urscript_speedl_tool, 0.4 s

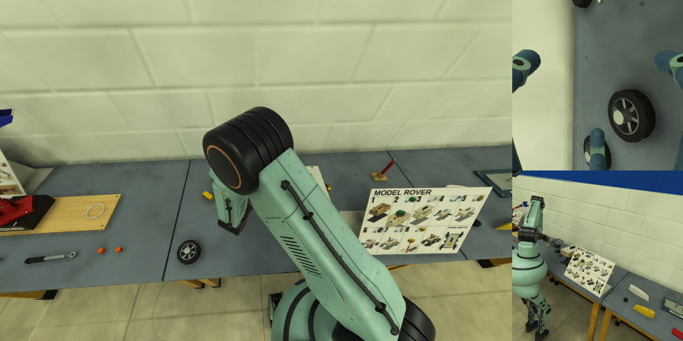R 15 650 416, 34 51 79, -40 84 -37, 115, tips 0 -66 147, 57 33 147, -57 32 147. Base. Camera 767, 0 78 62, 100 0 0

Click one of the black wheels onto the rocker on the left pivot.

speedl(in_tool([-0.125, 0.086, -0.002, -0.42, -0.33, -0.69]), a=5)
rq_move(48)
set_thumb([0.000, 0.000, 0.000])
set_index([0.000, 0.000, 0.000])
set_middle([0.000, 0.000, 0.000])
set_base([0.000, 0.000, 0.000])
